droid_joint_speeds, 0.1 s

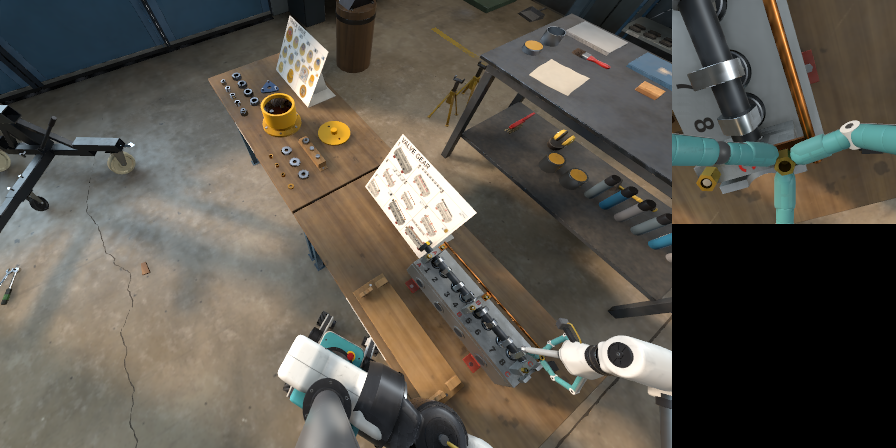R joints 89 102 -76 110 -86 99 -94, 334 -506 173, 0 0 -100, 21 -98 0, 11, tips 0 -11 167, 11 6 167, -10 7 168. Torso joints 311. Base. Camera 87 17 1016, 39 21 -89, 46 -89 -1

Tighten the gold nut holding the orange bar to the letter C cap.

[-0.06, -0.02, 0.08, 0.02, -0.02, 0.03, 2.15, 1.00, 0.000, 0.016, -0.014, -0.018, -0.012, -0.023, 0.021, -0.010, -0.012, 0.000, 0.000, 0.000, 0.00]
